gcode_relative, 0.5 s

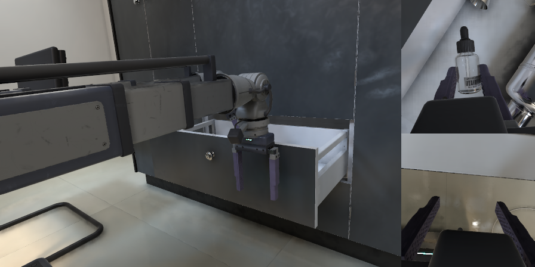R 638 -185 65, 0 0 -100, 0 -100 0, 80. L 953 61 80, 22 -28 -94, -78 -63 0, 31. Camera 131 -504 357, 70 67 -24, 67 -74 -9

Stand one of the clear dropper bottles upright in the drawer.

T1 G91 G1 X0.6 Y0.0 Z50.0
T2 G91 G1 X0.1 Y-1.0 Z48.8 A0.8 B0.6 C0.0 S21.4
